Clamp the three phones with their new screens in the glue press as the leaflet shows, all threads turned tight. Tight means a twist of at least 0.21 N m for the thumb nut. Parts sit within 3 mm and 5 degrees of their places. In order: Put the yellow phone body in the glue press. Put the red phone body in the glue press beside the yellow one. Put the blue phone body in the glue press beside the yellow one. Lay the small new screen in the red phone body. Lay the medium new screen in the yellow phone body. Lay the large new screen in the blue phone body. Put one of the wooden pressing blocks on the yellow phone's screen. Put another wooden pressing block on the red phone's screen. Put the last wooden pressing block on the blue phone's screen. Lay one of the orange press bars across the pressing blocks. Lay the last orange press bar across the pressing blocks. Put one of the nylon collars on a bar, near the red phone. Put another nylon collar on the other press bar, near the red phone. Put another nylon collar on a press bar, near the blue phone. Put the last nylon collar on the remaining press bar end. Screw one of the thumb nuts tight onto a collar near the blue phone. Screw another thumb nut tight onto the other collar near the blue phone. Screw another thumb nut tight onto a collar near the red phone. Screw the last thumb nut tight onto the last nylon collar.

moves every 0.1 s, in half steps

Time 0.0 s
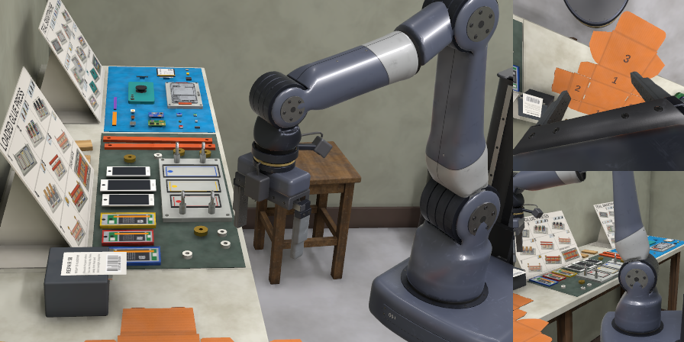C526 R516662533499600500573500431110e586579573

hold
B500498499
B499491495
B497482491
R497500505 B495474487
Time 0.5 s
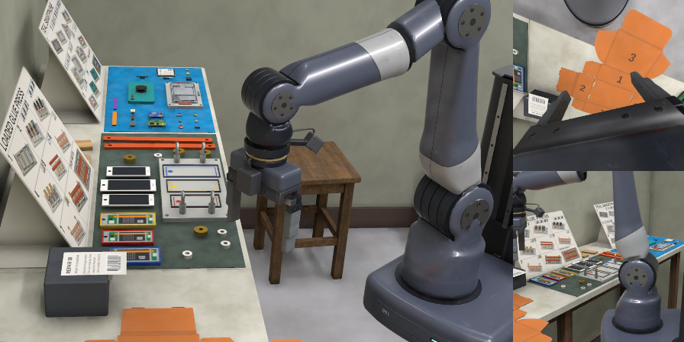C526 R512662538499600500571500430110e584579577

B494466482
B493458478
B492452475
B491447472
R501498502 B490442469
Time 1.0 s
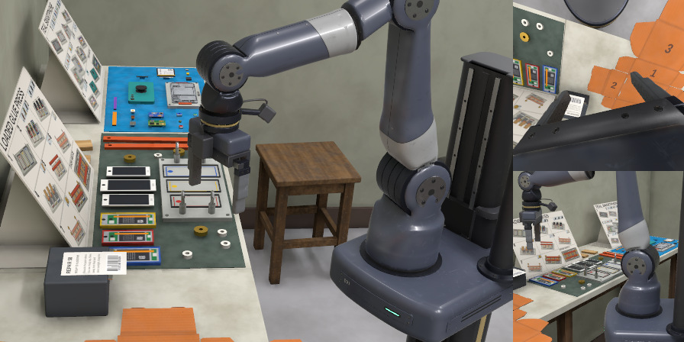C526 R492662570499600500564500423110e568579599

B489437467
B488434465
B487432464
B487433465
B488434465
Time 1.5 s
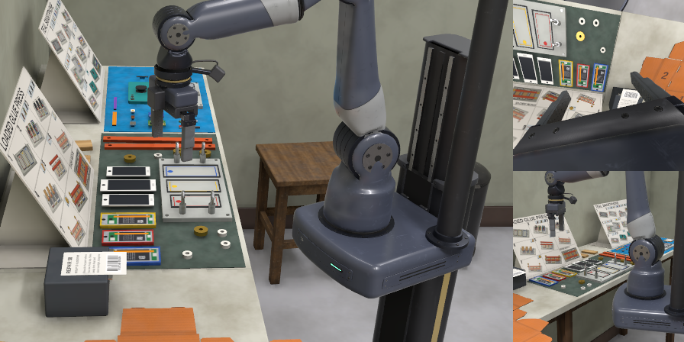C526 R469662618499600500553500415110e549579636

B488435465
B489437467
B490441469
B490445471
B491450474
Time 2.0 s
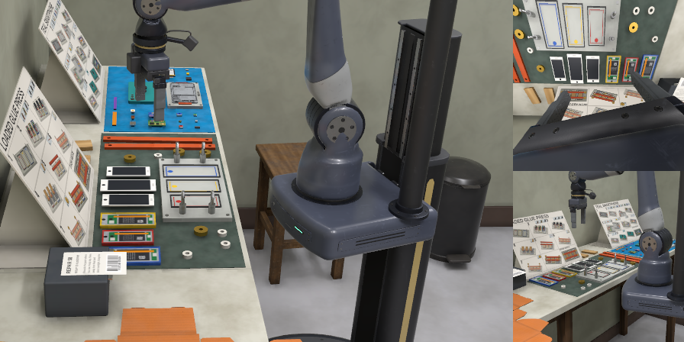C526 R454662663499600500543500410110e535579672

B493458478
B494465481
B495473485
B497480490
B499490495
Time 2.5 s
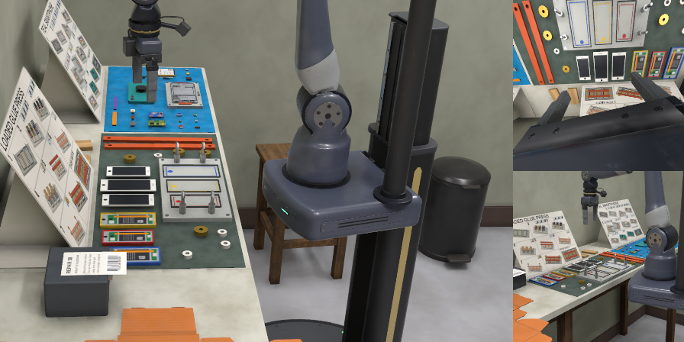C526 R449662685499600500537500407110e530579692

hold
hold
hold
hold
hold
E507502
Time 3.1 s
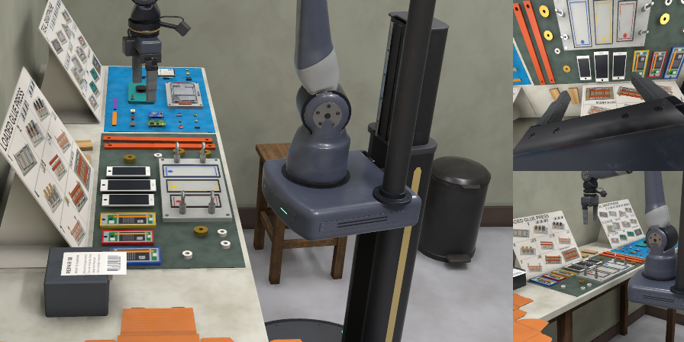C526 R449662685499600500537500407110e530579693

E528506
E561514
E594521
E617527
E623528
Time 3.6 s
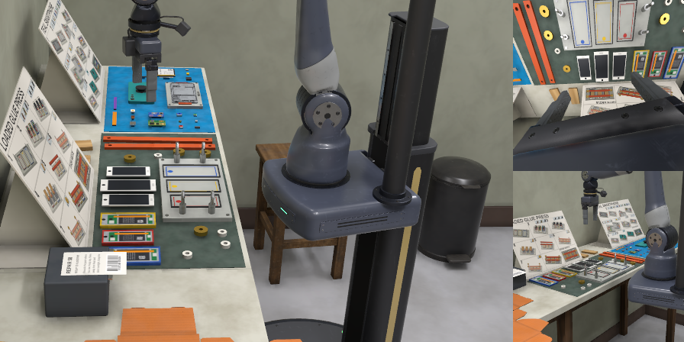C526 R449662685499600500537500407110e530579693

E614526
E589520
E554512
hold
hold
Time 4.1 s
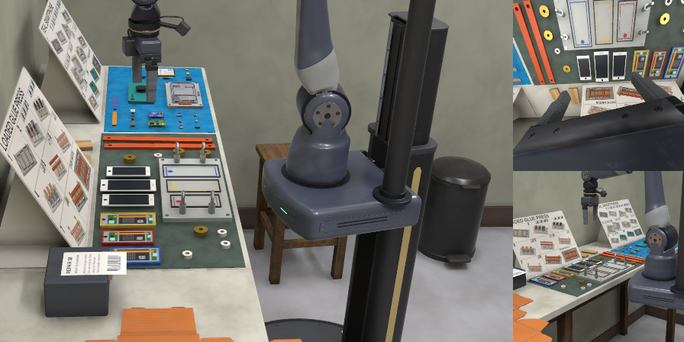C526 R449662685499600500537500407110e530579693

hold
hold
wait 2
R500518478500504500500
R498540452500508498500
R495556435500510498500
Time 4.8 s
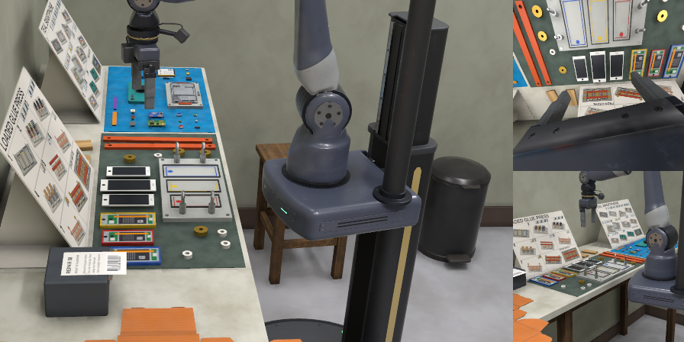C526 R449666680500600500535500406110e527579691

R496562429500512500460
R496564423500512500460
R494564423500512500460
R494568425500512500500
R496568431498512502500
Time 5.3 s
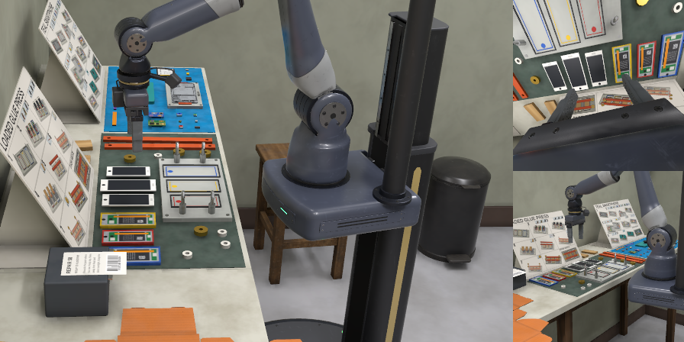C526 R447684659501600501524501403077e516584683

R495572433498512502500
R497576440500510500500
R498582450500508500500
R499586462498506500500
R500578478
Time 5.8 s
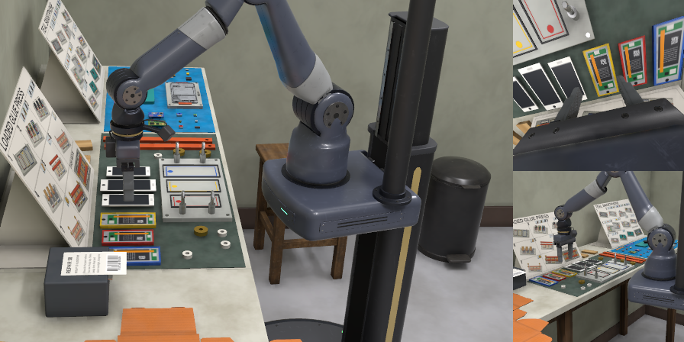C526 R446706644501600500515500401064e503593672

R499564490500502502500
R500534498
hold
R502500502
hold
hold
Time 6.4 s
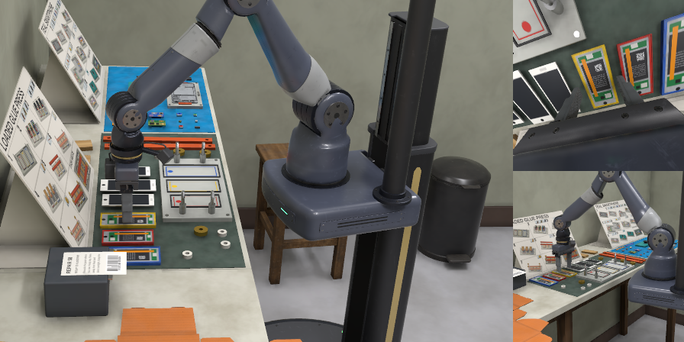C526 R446715642500600500514500401064e499597669

R502498502
R502496502
R502496504
hold
R502498502
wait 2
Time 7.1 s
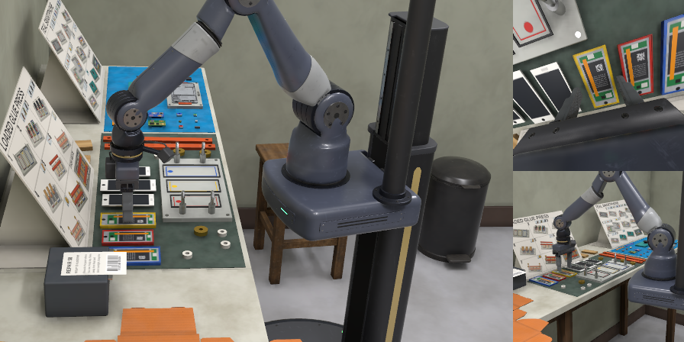C526 R446715642500600500514500401064e499597669

R502510500
R502520500
R502522500
R502518500
R502510502
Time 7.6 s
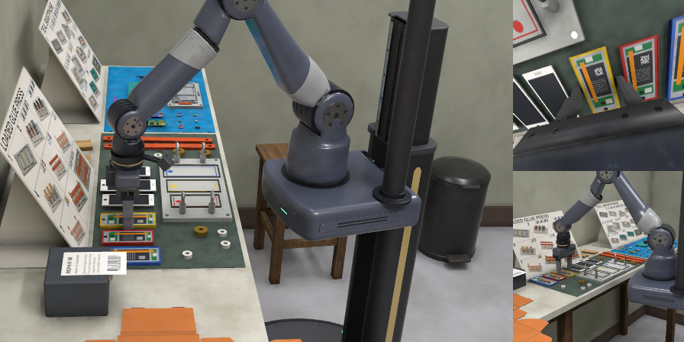C526 R446720642500600500514500401064e497599668

R502504502
hold
hold
R500498500498500500482
hold
hold
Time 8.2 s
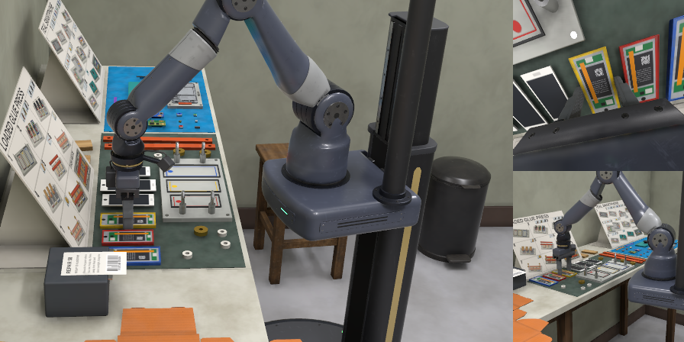C526 R446720642500600500514500401056e497599668

R502500502
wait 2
R502484502
R502466504
R507442511
R516426521
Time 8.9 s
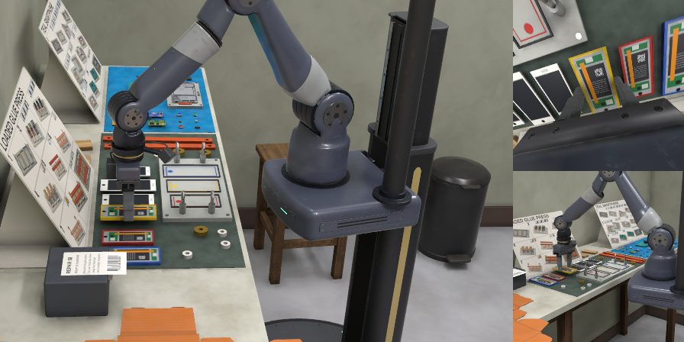C526 R447713643500600500514500401056e500596670

R535424543
R549436562
R558464575
R564492581
R565514584
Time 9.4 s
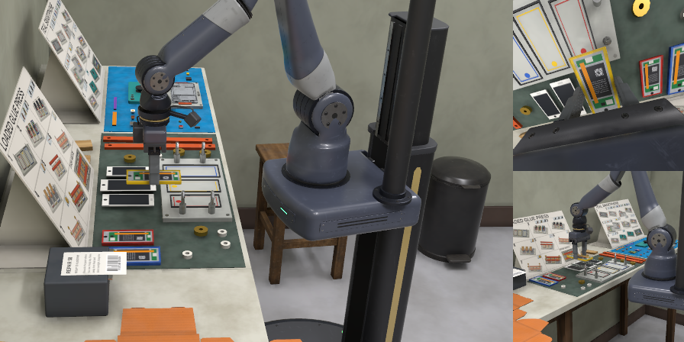C526 R460701660500600499514499401056e517584682

R564526581
R562536577
R560542575
R549540562
R536532547
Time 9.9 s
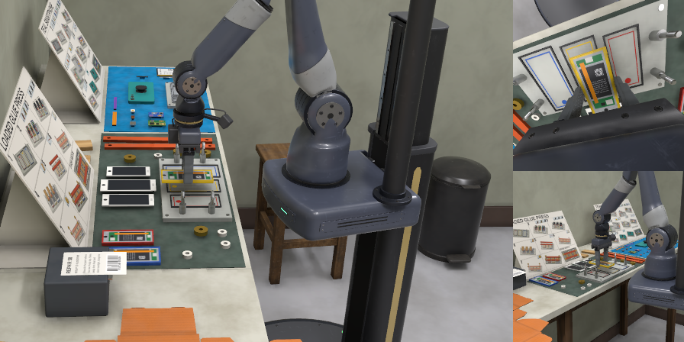C526 R476711680500600499514499401056e521582689

R520518526
hold
hold
hold
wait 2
R500500500
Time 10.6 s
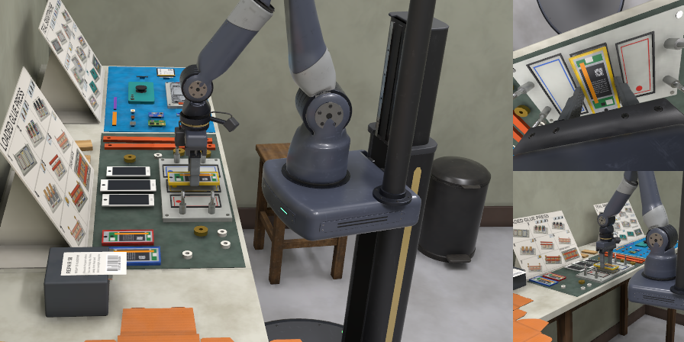C526 R478713683500600500514500401056e520582690

hold
R500500500
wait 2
R500508500
R502516500
R502516500
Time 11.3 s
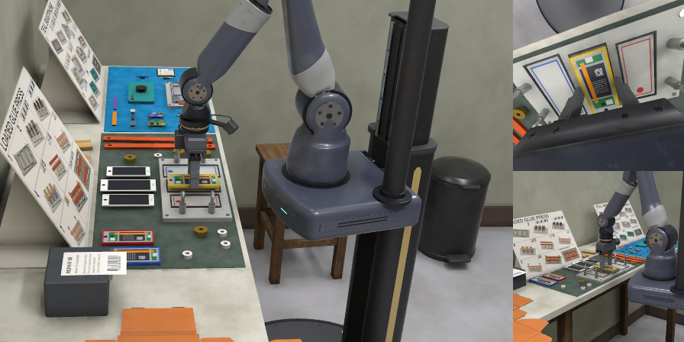C526 R478715683500600500514500401056e518583689

R502510502
R500506502
R500506502
hold
hold
